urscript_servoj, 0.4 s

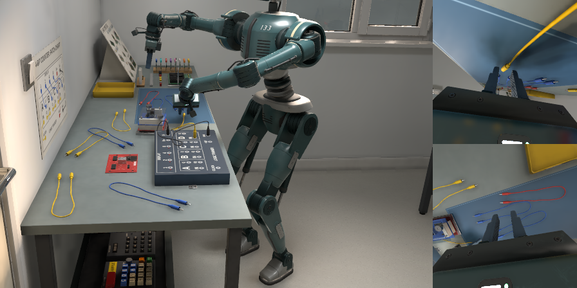R joints 105 87 -98 117 -95 92 -116, 381 -428 192, 12 -10 -99, -58 -82 1, 26. L joints 75 1 -106 78 -61 40 -61, 341 -190 25, -33 -62 -71, 89 -46 -1, 26. Torso joints 384. Base. Camera 1437 1415 628, -58 -73 -36, -79 61 4
servoj([1.8295, 1.5169, -1.7090, 2.0341, -1.6571, 1.6144, -2.0213]) # right
rq_move(196) # right
servoj([1.3109, 0.0178, -1.8582, 1.3668, -1.0688, 0.6987, -1.0564]) # left
rq_move(196) # left
set_torso([0.384])
set_base([0.000, 0.000, 0.0000])

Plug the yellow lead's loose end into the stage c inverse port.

servoj([1.2866, 0.0123, -1.8620, 1.3429, -1.0726, 0.6964, -1.0792]) # left
set_base([0.000, 0.000, 0.0002])
